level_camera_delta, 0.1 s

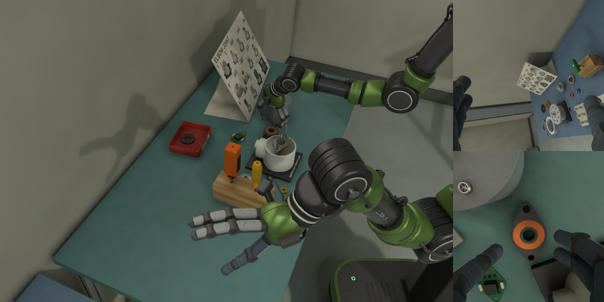R 176 1004 1193, 2 100 -2, 77 -3 -64, 59, tips 0 -39 145, 12 37 146, -12 37 147. L -17 575 360, -92 32 -23, 31 95 8, 126, tips 0 75 145, 12 -74 147, -12 -74 147. Base. Camera 1888, 0 70 72, 100 0 0

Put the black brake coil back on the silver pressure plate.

R500507500500500500502t500498501i500502501m500502500 L500500500500500500500
